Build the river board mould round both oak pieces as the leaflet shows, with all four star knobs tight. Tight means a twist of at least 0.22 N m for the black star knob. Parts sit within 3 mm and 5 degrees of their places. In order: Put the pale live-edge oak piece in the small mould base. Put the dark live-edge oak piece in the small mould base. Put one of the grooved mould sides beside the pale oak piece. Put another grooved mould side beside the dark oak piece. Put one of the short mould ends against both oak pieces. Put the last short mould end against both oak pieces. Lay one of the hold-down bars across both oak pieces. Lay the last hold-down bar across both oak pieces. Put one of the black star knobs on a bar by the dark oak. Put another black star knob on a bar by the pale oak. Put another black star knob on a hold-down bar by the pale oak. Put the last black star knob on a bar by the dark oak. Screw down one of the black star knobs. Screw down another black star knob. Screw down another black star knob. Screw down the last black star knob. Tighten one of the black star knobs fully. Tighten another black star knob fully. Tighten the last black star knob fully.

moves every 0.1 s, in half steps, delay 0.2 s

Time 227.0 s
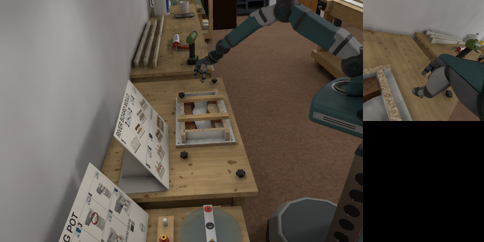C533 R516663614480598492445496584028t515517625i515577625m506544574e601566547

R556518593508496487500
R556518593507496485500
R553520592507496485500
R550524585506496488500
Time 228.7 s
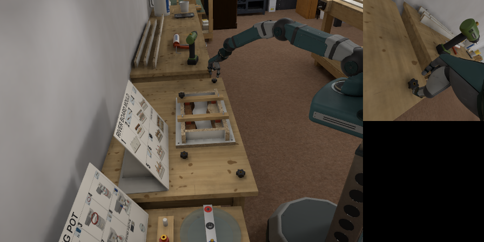C533 R538677651502600502437500578028t515517625i515577625m506544574e607590564

R502528499503496498500
R500528500502498499500
R500524500
R500514500
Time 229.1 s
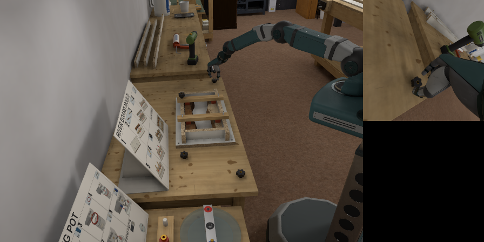C533 R538682650505600505433500574028t515517625i515577625m506544574e606594565

hold
hold
Rt500506500i500495500
hold
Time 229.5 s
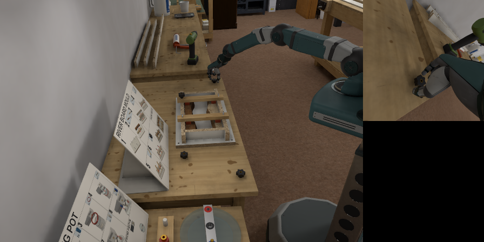C533 R538685650505600505433500574028t515517625i515576625m506544574e606596565

Rt500506500i500495500
Rt500506500i500495500
Rt500505500i500495500
Rt500505500i500495500
Rt500505500i500495500
